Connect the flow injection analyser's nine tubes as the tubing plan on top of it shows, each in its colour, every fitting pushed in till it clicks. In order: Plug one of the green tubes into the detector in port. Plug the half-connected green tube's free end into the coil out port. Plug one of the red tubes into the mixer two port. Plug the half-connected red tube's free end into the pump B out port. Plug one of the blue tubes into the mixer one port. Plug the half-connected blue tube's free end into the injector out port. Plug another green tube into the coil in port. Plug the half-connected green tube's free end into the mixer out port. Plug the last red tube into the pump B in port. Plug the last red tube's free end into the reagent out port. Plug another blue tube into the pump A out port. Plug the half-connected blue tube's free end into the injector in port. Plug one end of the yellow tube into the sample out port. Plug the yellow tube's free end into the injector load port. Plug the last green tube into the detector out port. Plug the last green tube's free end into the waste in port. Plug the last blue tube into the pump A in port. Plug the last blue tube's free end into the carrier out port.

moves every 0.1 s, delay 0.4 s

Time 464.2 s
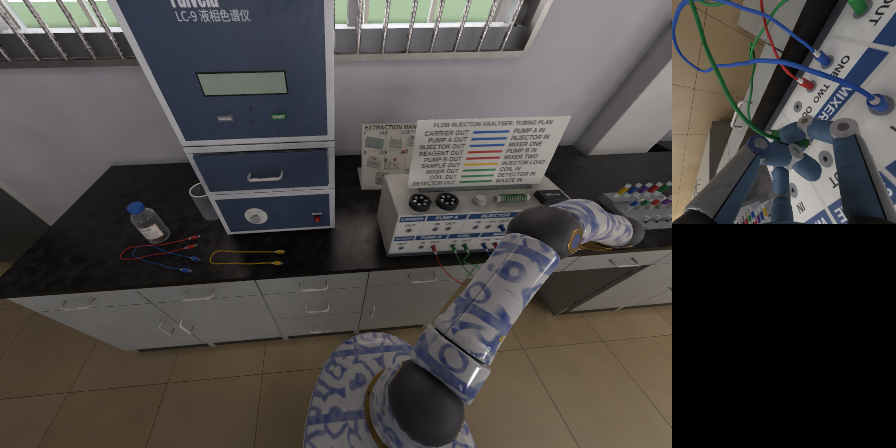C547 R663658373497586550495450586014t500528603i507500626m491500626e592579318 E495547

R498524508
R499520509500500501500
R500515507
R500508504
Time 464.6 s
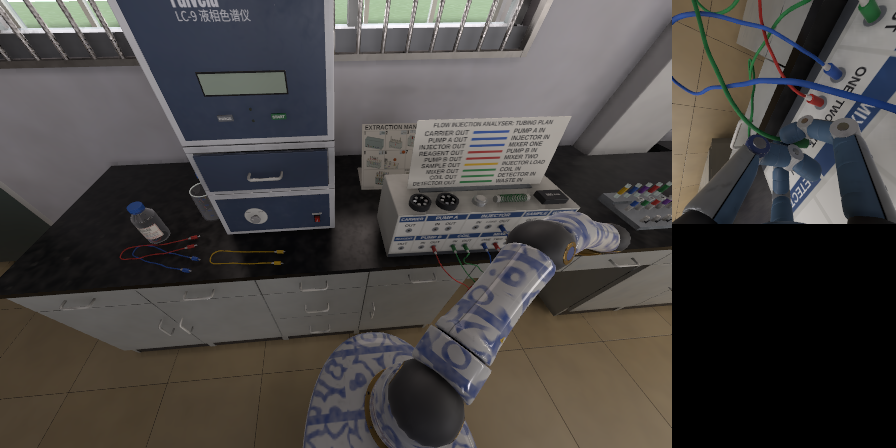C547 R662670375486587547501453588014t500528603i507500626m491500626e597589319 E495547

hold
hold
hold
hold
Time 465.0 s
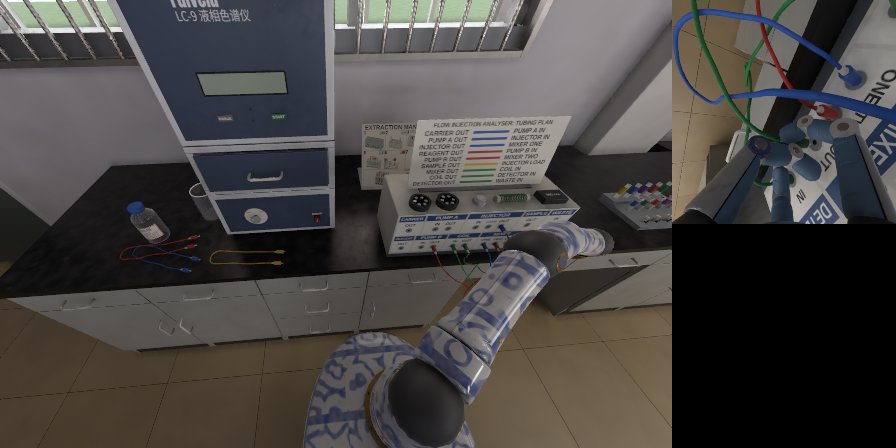C547 R661678378485587546502453588014t500528603i507500626m491500626e599597320 E495547

hold
R499498502
R499497504
R500499505
R501501506
R501502506
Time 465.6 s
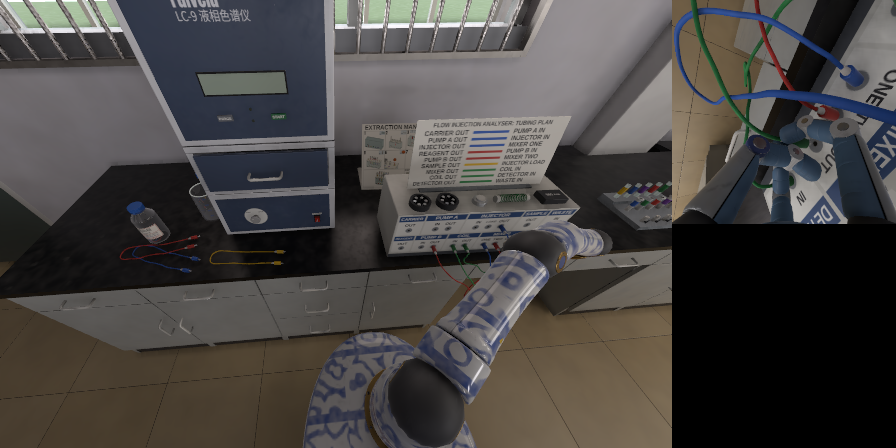C547 R661678379485587547502453588014t500529603i507500626m491500626e600597320 E495547

R501501505
R501500504
R500500504
R499498504
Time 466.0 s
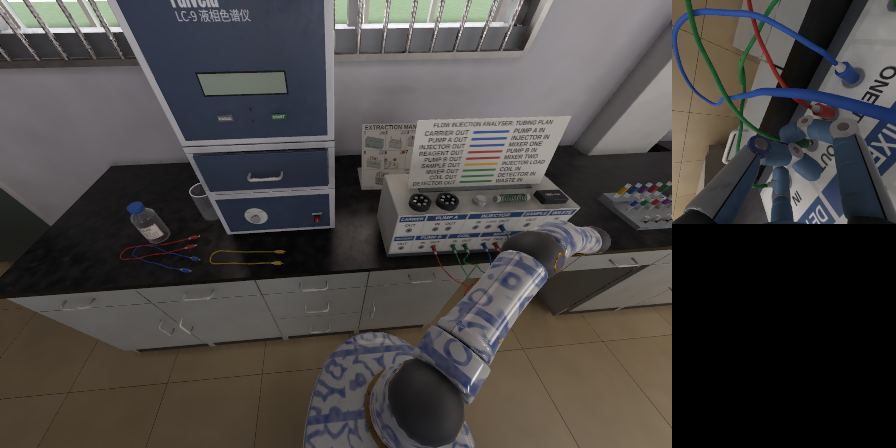C547 R661677381485587547502453588014t500528603i507500626m491500626e600598320 E495547

R499496504
R499496505
R499498505
hold
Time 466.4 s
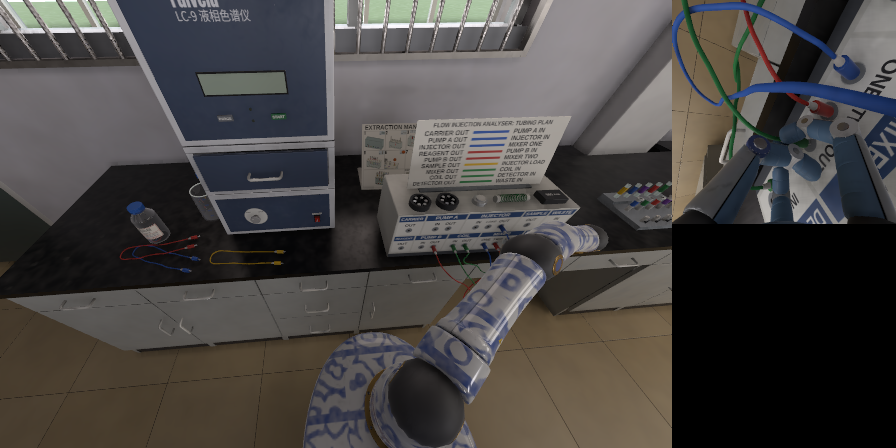C547 R661678382485587546502453588014t500529603i507500626m491500626e600600320 E495547

R498499504500500500500
hold
hold
R499500503
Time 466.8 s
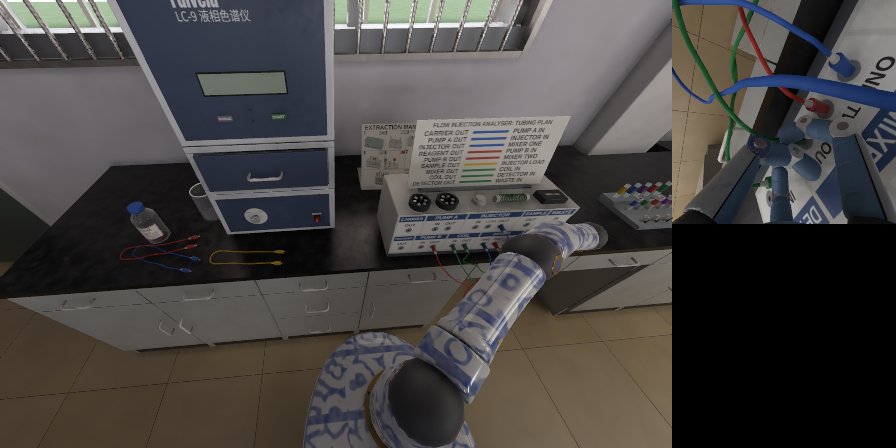C547 R661677383485587546502453588014t500528603i507499625m491499625e600600321 E495547

hold
R498500505
R498499509
R497499512
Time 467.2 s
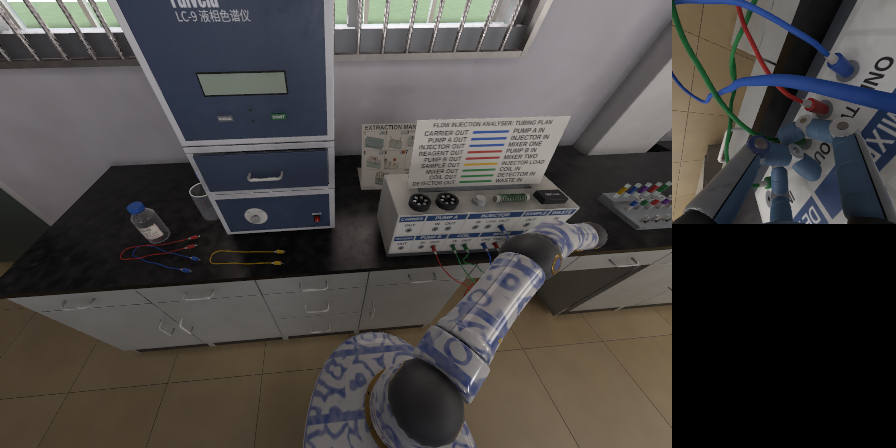C547 R661677384485587546502453588014t500528603i507498624m491498625e600600321 E495547

R496500513
R496500513
R496500512t500500498
R497500510
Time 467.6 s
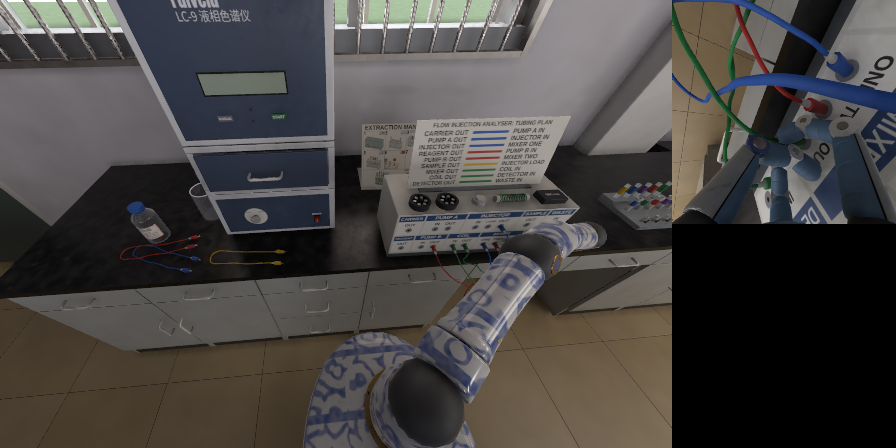C547 R661677384485587546502453588014t500529603i507498624m491498624e600601321 E495547

hold
R498499505
R500499500
R501500496t500500501
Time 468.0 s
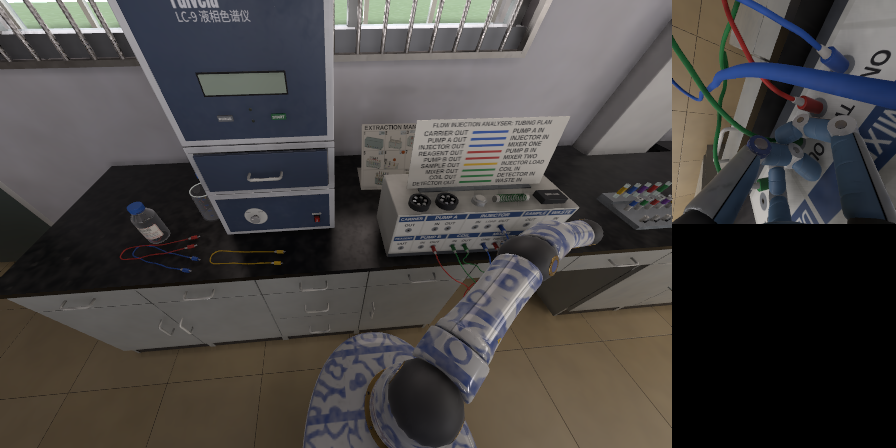C547 R661677387485587546502454589016t500528602i507495622m491495622e600602321 E495547

R500500494
R499499495
hold
hold
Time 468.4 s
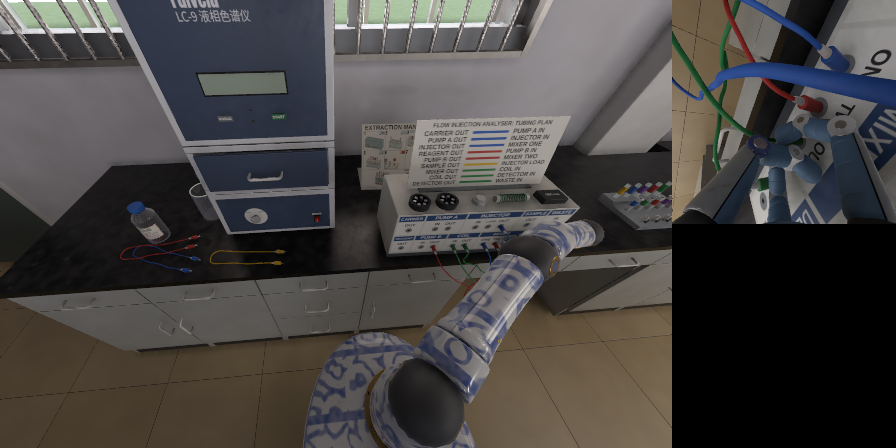C547 R661677386485587547502453588015t500528601i507496623m491496623e600602321 E495547

R500499499t500500499i488500492m513500492
Ri513507508m488506507
Ri514510510m487511510
Ri513512510m487513510
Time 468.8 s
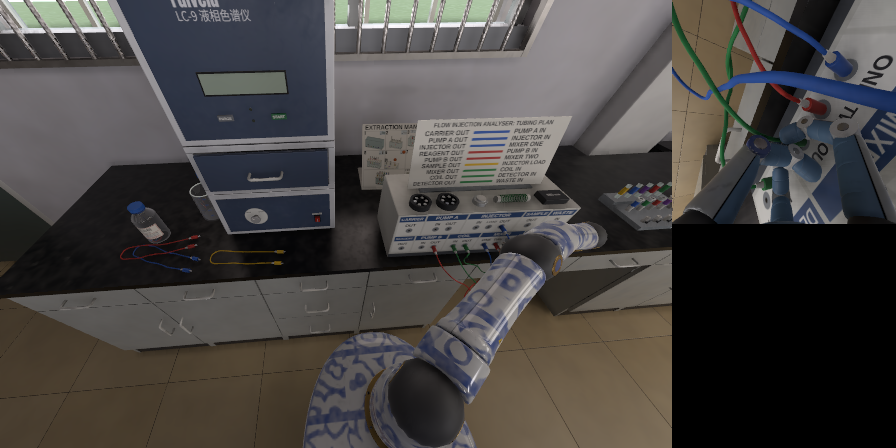C547 R661677384485587547502453588014t500528602i507500626m491500626e600600320 E495547

Ri503505506m498505506
Rt500500501i494498503m507497503
Ri492495502m508495502
Rt500500501i493496502m507496502
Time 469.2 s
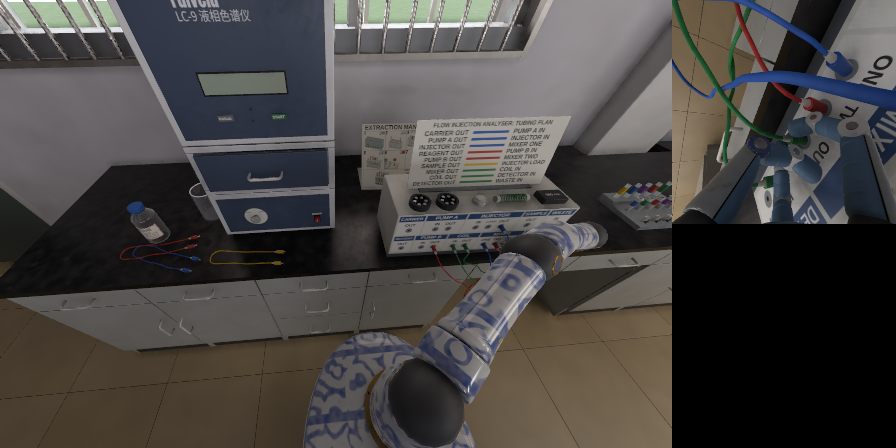C547 R661676384485587546502453588029t500528601i517507634m482508634e600600320 E495547

Rt500500501i497498503m503498503
Ri500500504m505498503
Ri500501504m507497502
R500500500t500500499i503502505m506498502
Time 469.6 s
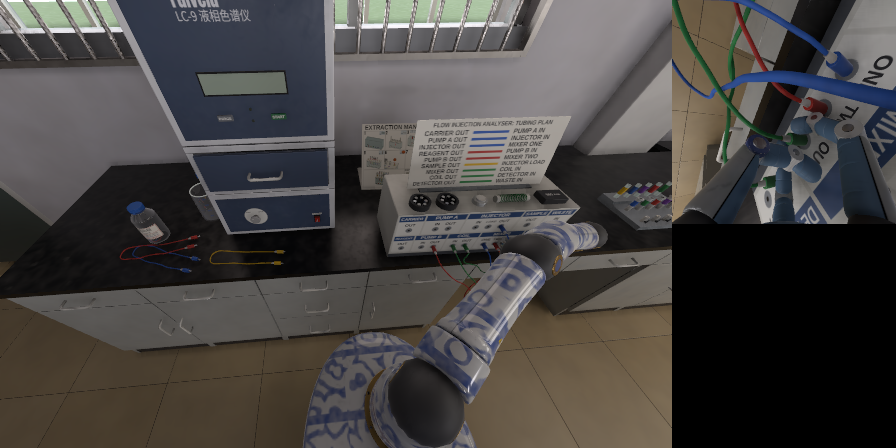C547 R661677384485587546502453588025t500529602i514508639m485508639e600600320 E495547

Ri504502504m502500503
R500499499i503501502m495505505
R500493498m487509506
R500486497m492505502e497492501
